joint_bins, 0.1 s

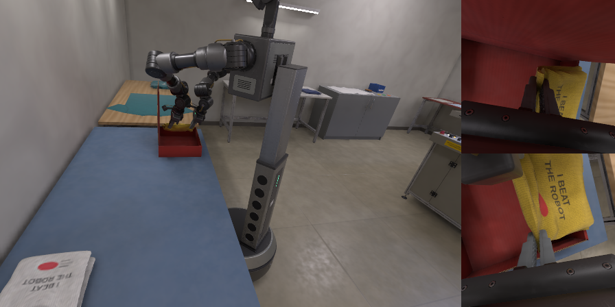R joints 72 -15 -120 87 -71 -45 150, 448 57 137, 49 2 -87, 63 -70 34, 7. L joints 79 18 -124 98 -48 -44 31, 541 155 137, 48 1 -88, 63 -70 34, 8. Torso joints 937. Base. Camera -465 1172 714, 42 -78 -46, -84 -52 12

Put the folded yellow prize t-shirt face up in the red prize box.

125 127 129 125 128 127 127 10 126 129 127 129 129 126 127 11 128 128 128 128
